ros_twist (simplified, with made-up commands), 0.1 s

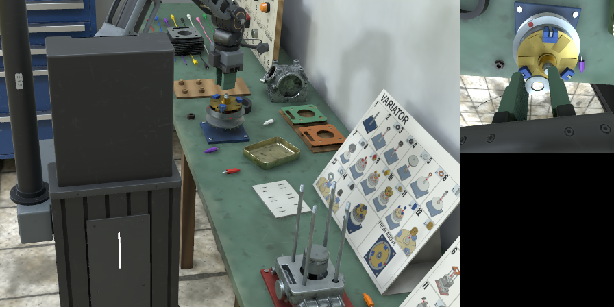R 333 -364 153, 0 0 -100, -97 -24 0, 28. Base. Camera -1361 121 946, 83 -25 -50, -26 -96 6

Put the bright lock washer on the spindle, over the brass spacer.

twist: {linear: {x: -0.042, y: 0.001, z: -0.013}, angular: {x: 0.00, y: 0.00, z: 0.00}}
gripper: {position: 0.000}
cmd_vel: {linear: {x: 0.000, y: 0.000}, angular: {z: 0.00}}
